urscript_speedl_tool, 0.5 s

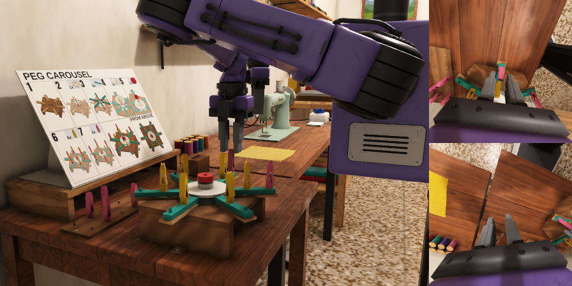R 126 130 1092, 0 100 0, 7 0 -100, 24. L 38 193 867, -1 100 0, 90 0 -44, 24. Base. Camera 346, 0 21 98, 100 1 0

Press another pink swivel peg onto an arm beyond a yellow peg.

speedl(in_tool([0.000, 0.000, 0.000, 0.00, 0.00, 0.00]), a=5) # right
rq_move(190) # right
speedl(in_tool([-0.074, -0.133, -0.057, -0.01, -0.22, 0.00]), a=5) # left
rq_move(190) # left
set_base([0.000, 0.000, 0.000])
